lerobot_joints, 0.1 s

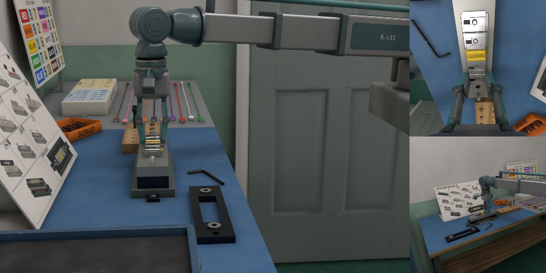R joints -20 94 147 147 0 -94 110, 759 252 927, 0 0 -100, 100 0 0, 30. Torso joints 609. Base. Camera 743 1370 1217, -8 -96 -25, -100 8 0
{"j1.pos": -19.6, "j2.pos": 94.2, "j3.pos": 147.4, "j4.pos": 147.4, "j5.pos": -0.1, "j6.pos": -94.3, "j7.pos": 109.6, "grip.pos": 31, "t1.pos": 608.9, "forward.pos": 0.0, "left.pos": 0.0, "turn_left.pos": 0.0}

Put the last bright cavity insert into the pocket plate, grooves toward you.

{"j1.pos": -19.6, "j2.pos": 94.1, "j3.pos": 147.4, "j4.pos": 147.4, "j5.pos": -0.1, "j6.pos": -94.2, "j7.pos": 109.6, "grip.pos": 41, "t1.pos": 608.9, "forward.pos": -0.1, "left.pos": 0.0, "turn_left.pos": 0.0}
